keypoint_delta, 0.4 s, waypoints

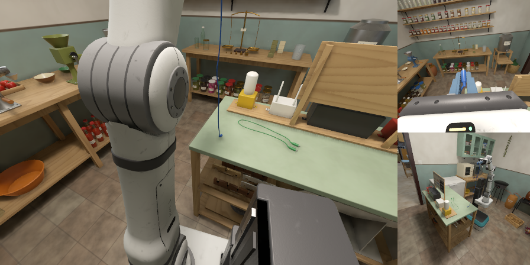R 82 -141 616, 33 25 91, 94 2 -34, 12. Base. Head -75 40. Camera 1369, 0 64 77, 100 0 0

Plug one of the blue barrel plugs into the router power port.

R371514487487528493466535501 B500500500 E501500
